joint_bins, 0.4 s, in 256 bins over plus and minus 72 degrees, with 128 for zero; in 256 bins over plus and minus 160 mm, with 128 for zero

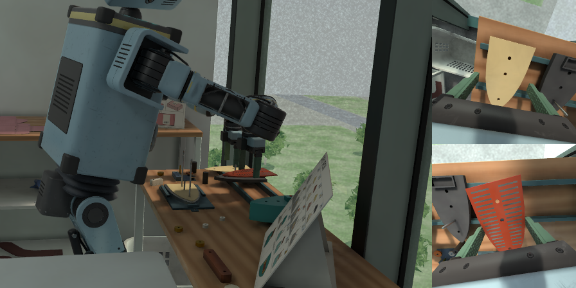R joints 79 23 -84 93 68 -88 -110, 451 -76 890, 1 0 -100, -2 -100 0, 87. L joints 77 29 -80 75 69 -82 -145, 532 184 854, 0 -1 -100, -20 -98 1, 103. Torso joints 497. Base. Camera -567 -1698 1394, 47 86 -21, 88 -47 6

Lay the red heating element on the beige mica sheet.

135 130 128 156 136 118 111 181 128 128 128 128 128 128 128 239 128 128 128 128
